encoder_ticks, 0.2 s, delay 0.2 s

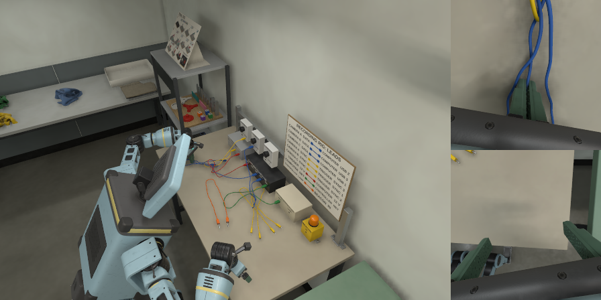R joints 135 92 -77 137 97 -89 31, 385 -372 148, 33 9 -94, 26 -97 0, 110. L joints 119 75 -87 90 91 -86 -39, 506 505 18, 4 -5 -100, -81 -59 0, 2. Torso joints 304. Base. Camera 91 -966 1310, 32 71 -63, 90 -44 -4
3583,3094,1168,3604,3152,1032,2402,110,3405,2905,1062,3077,3087,1067,1605,2,304,0,0,2048

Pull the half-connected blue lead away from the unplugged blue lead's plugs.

3583,3094,1168,3604,3152,1032,2402,110,3405,2906,1062,3077,3087,1066,1605,18,304,0,0,2048
